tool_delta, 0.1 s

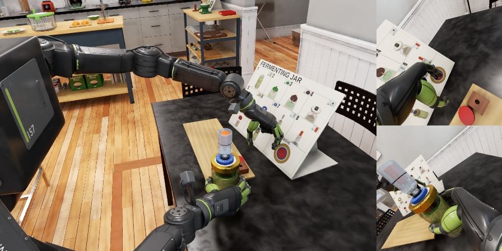R 68 519 589, 8 27 96, 100 0 -8, 69, tips 15 6 125, 21 89 126, 4 90 126, -12 91 122, -28 87 109. L 213 524 764, 1 100 1, -96 0 27, 58, tips 15 -10 125, 24 -83 125, 6 -84 125, -9 -40 66, -21 -39 60. Base. Camera 610, -3 50 87, 100 7 0

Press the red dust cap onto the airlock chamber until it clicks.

R500500500500500500485t499528497i499487500m500491499r500496500l500501500 L505540491499501491499t500500500i500500500m500499500r500500500l500500500 B500500500
